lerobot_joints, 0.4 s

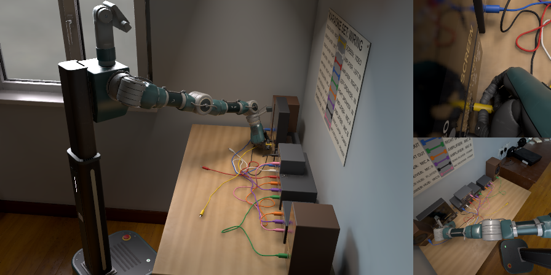R joints 67 6 -6 10 -22 -72 166, 738 -332 812, 63 -21 -75, -72 -51 -46, 0, tips 14 36 106, 18 56 109, 6 45 63, -10 43 55, -22 42 51. Torso joints 709. Base. Camera -664 -1443 1767, 59 67 -46, 76 -65 2
{"j1.pos": 66.6, "j2.pos": 5.7, "j3.pos": -6.3, "j4.pos": 10.1, "j5.pos": -21.6, "j6.pos": -72.1, "j7.pos": 166.1, "grip.pos": 0, "thumb_x.pos": 14.1, "thumb_y.pos": 36.1, "thumb_z.pos": 106.1, "index_x.pos": 18.4, "index_y.pos": 56.0, "index_z.pos": 108.8, "middle_x.pos": 6.4, "middle_y.pos": 45.2, "middle_z.pos": 62.6, "ring_x.pos": -10.2, "ring_y.pos": 43.1, "ring_z.pos": 55.5, "little_x.pos": -21.9, "little_y.pos": 41.7, "little_z.pos": 50.7, "t1.pos": 708.9, "forward.pos": 0.0, "left.pos": 0.0, "turn_left.pos": 0.0}

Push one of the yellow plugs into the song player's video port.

{"j1.pos": 59.4, "j2.pos": 6.1, "j3.pos": -5.7, "j4.pos": 25.0, "j5.pos": -21.1, "j6.pos": -79.0, "j7.pos": 163.7, "grip.pos": 0, "thumb_x.pos": 20.3, "thumb_y.pos": 57.6, "thumb_z.pos": 92.5, "index_x.pos": 23.8, "index_y.pos": 34.8, "index_z.pos": 93.5, "middle_x.pos": 6.4, "middle_y.pos": 45.1, "middle_z.pos": 62.7, "ring_x.pos": -10.8, "ring_y.pos": 42.9, "ring_z.pos": 55.6, "little_x.pos": -22.1, "little_y.pos": 41.7, "little_z.pos": 51.2, "t1.pos": 709.2, "forward.pos": 0.7, "left.pos": -0.5, "turn_left.pos": -0.1}
